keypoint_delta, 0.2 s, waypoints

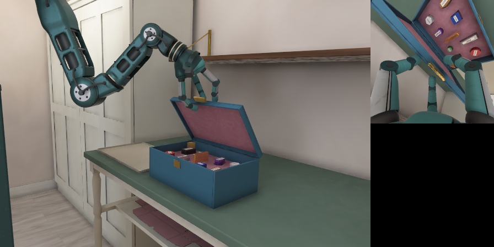R 59 77 881, 42 88 23, -80 24 55, 56, tips 0 -36 152, 31 18 152, -31 18 152. Base. Camera 349, 0 17 99, 100 -2 0

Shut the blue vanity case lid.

R471528481516488495515495507t500500500i500500500m500500500 B500500500
